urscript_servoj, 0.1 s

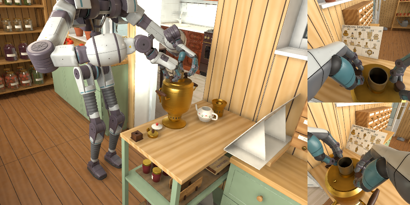R joints 70 46 -63 111 63 -54 52, 667 -19 309, -15 48 -86, 95 30 0, 16, tips 22 40 153, 33 76 154, 9 77 154. L joints 54 39 -46 122 24 -89 92, 679 103 309, 21 -38 -90, -87 -49 0, 15, tips 22 -40 152, 34 -74 154, 9 -77 154. Torso joints 540. Base. Camera 1365 -955 708, -59 68 -43, 74 67 5
servoj([1.2183, 0.7945, -1.0918, 1.9354, 1.1031, -0.9402, 0.9148]) # right
rq_move(221) # right
set_thumb([0.022, 0.040, 0.153]) # right
set_index([0.033, 0.076, 0.154]) # right
set_middle([0.009, 0.077, 0.154]) # right
servoj([0.9507, 0.6843, -0.8028, 2.1257, 0.4209, -1.5588, 1.5997]) # left
rq_move(223) # left
set_thumb([0.022, -0.040, 0.152]) # left
set_index([0.034, -0.074, 0.154]) # left
set_middle([0.009, -0.077, 0.154]) # left
set_torso([0.540])
set_base([0.000, 0.000, 0.0000])

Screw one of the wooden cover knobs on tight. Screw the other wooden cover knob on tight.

servoj([1.1714, 0.7851, -1.0705, 2.0300, 0.8213, -1.0448, 1.2668]) # right
rq_move(253) # right
set_thumb([0.025, 0.065, 0.144]) # right
set_index([0.031, 0.065, 0.149]) # right
set_middle([0.008, 0.062, 0.148]) # right
servoj([0.9521, 0.7622, -0.7837, 2.0916, 0.6094, -1.3347, 1.3674]) # left
rq_move(255) # left
set_thumb([0.024, -0.065, 0.143]) # left
set_index([0.032, -0.060, 0.150]) # left
set_middle([0.008, -0.063, 0.148]) # left
set_base([0.000, 0.000, 0.0002])
